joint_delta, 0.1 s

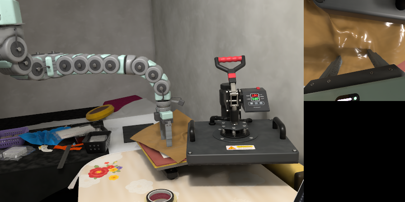R joints -50 30 34 -2 1 -28 -19, 717 -10 868, 0 0 -100, 2 -100 0, 84. Torso joints 275. Base. Camera 422 -1310 1382, 18 95 -24, 98 -20 -8

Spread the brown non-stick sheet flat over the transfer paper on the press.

R495500502498499502420501 B500500500
